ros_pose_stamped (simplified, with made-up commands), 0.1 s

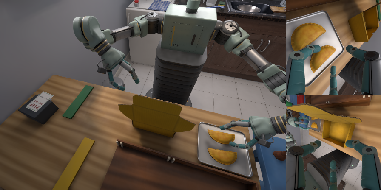R 527 -183 238, 9 62 -78, -33 -72 -61, 74, tips 0 -45 147, 39 22 147, -39 22 147. L 559 275 83, 4 -64 -77, 5 -77 64, 76, tips 0 46 146, 40 -23 146, -40 -23 146. Base. Camera 876 -21 630, -59 -18 -79, -29 96 0
right_pose: {position: {x: 0.5275, y: -0.1830, z: 0.2378}, orientation: {x: -0.926, y: 0.174, z: 0.012, w: 0.334}}
right_gripper: {position: 0.0737}
right_thumb: {thumb_x: 0.0000, thumb_y: -0.0446, thumb_z: 0.1467}
right_index: {index_x: 0.0391, index_y: 0.0223, index_z: 0.1465}
right_middle: {middle_x: -0.0391, middle_y: 0.0223, middle_z: 0.1465}
left_pose: {position: {x: 0.5594, y: 0.2751, z: 0.0828}, orientation: {x: 0.940, y: 0.033, z: 0.011, w: 0.339}}
left_gripper: {position: 0.0758}
left_thumb: {thumb_x: 0.0000, thumb_y: 0.0458, thumb_z: 0.1463}
left_index: {index_x: 0.0398, index_y: -0.0229, index_z: 0.1461}
left_middle: {middle_x: -0.0399, middle_y: -0.0229, middle_z: 0.1461}
base: {forward: 0.0000, left: 0.0000, turn_left: 0.000}

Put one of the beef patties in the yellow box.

right_pose: {position: {x: 0.5409, y: -0.1867, z: 0.2423}, orientation: {x: -0.901, y: 0.260, z: 0.069, w: 0.341}}
right_gripper: {position: 0.0741}
right_thumb: {thumb_x: 0.0000, thumb_y: -0.0447, thumb_z: 0.1466}
right_index: {index_x: 0.0394, index_y: 0.0221, index_z: 0.1468}
right_middle: {middle_x: -0.0394, middle_y: 0.0221, middle_z: 0.1468}
left_pose: {position: {x: 0.5592, y: 0.2750, z: 0.0830}, orientation: {x: 0.940, y: 0.032, z: 0.011, w: 0.339}}
left_gripper: {position: 0.0765}
left_thumb: {thumb_x: 0.0000, thumb_y: 0.0463, thumb_z: 0.1460}
left_index: {index_x: 0.0402, index_y: -0.0230, index_z: 0.1461}
left_middle: {middle_x: -0.0402, middle_y: -0.0230, middle_z: 0.1461}
base: {forward: 0.0001, left: 0.0000, turn_left: 0.000}
